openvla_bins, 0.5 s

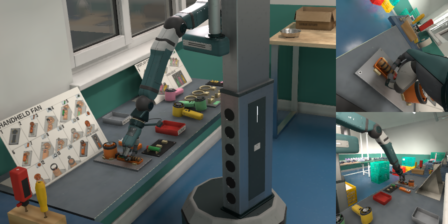R -157 196 2027, -8 91 41, -50 33 -80, 5, tips 17 32 108, 18 60 109, 6 44 63. Base. Camera 939, -6 -93 -37

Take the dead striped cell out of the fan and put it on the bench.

131 123 123 128 129 125 0 128 128 128 129 127 127 128 129 127 128 128 128
